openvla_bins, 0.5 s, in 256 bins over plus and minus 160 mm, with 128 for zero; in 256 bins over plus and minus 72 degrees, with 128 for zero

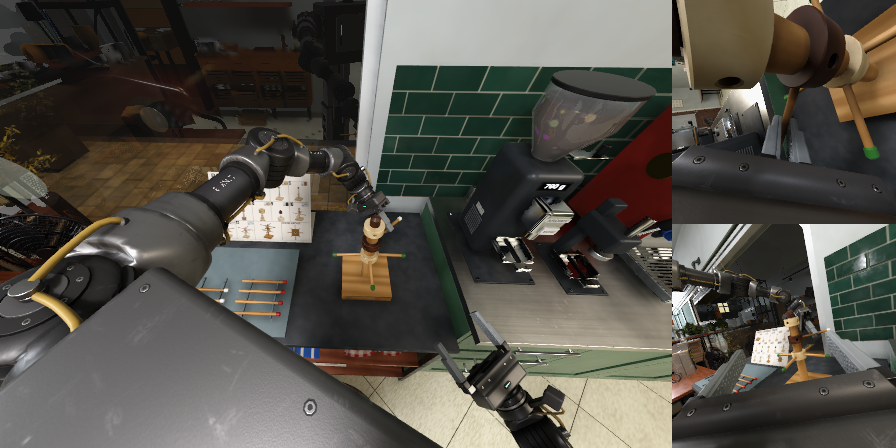R 267 234 484, -52 -78 36, 85 -40 35, 110. L 173 14 746, 59 79 15, -43 15 89, 9. Base. Camera 1610, 0 -66 -75

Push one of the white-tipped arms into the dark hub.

128 128 128 128 128 128 255 126 129 127 128 128 128 64 128 128 128
